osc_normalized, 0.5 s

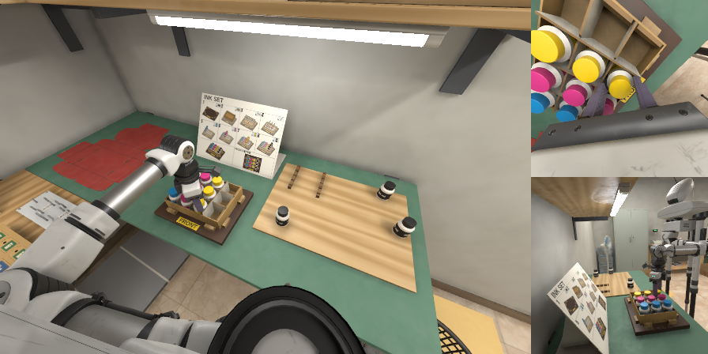R 575 335 98, -1 0 -100, -81 -58 0, 47. Base. Head 14 46. Camera 248 19 623, 68 17 -72, 24 -97 0

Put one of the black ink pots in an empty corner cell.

[0.004, -0.018, 0.162, 0.000, 0.000, 0.000, 0.02, 0.000, 0.000, 0.000, 0.000, 0.000]
